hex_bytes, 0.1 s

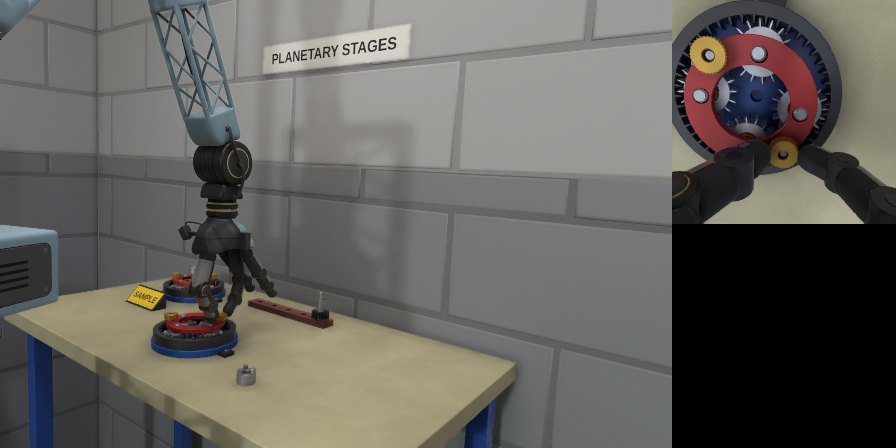R -209 277 934, 1 100 0, 49 0 87, 20, tips 0 -23 177, 30 124 157, 0 21 178, -30 123 159. Base. Camera 348, 1 11 99, 100 -5 0

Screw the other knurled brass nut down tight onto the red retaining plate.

7FC7FB7FE7FC7FE935E07800800800800800800800800800800800800800800800
